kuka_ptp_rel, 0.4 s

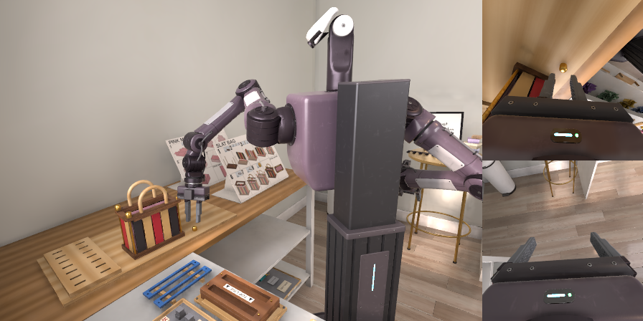R joints -49 31 12 126 25 -60 51, 322 -478 -6, 40 -55 -73, -81 -59 0, 110. L joints 108 -7 120 127 47 8 -52, 225 466 58, -22 11 -97, -45 -89 0, 30. Torso joints 663. Base. Camera -743 419 542, 95 -14 -27, -16 -98 -6

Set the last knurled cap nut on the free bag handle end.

R: PTP_REL {A1 -0.04, A2 -0.05, A3 0.17, A4 0.19, A5 -0.12, A6 -0.16, A7 -0.03}
L: PTP_REL {A1 -1.57, A2 1.73, A3 2.68, A4 -1.74, A5 -1.94, A6 -1.83, A7 1.02}
SET_torso({t1 -1.2})
